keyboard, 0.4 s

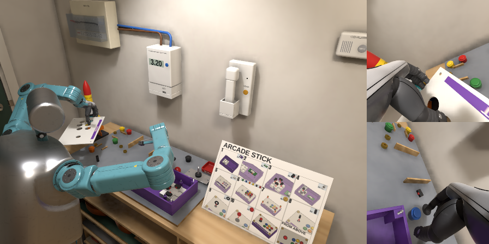R -107 749 1075, 8 100 -2, 1 1 100, 21, tips 15 22 125, 15 72 126, 6 43 74. L -513 658 1305, 1 100 4, -15 4 -99, 65, tips 16 -7 125, 21 -88 125, 4 -85 126. Base. Camera 842, 0 46 89, 100 1 0

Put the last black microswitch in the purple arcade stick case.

R> a5 f7 w28 q16 j1 L> x15
